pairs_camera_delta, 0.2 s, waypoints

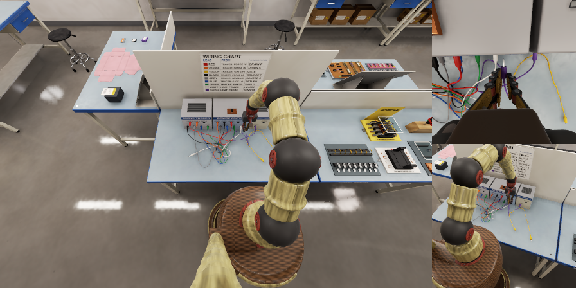R 224 -118 1157, 0 44 90, 100 -1 1, 11. Base. Head 0 63. Camera 1086, 0 -45 -90

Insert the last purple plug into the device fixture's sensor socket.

position x=+0 y=+0 z=+1 rotation rx=-0.1 ry=+0.0 rz=+0.1 grip=-11
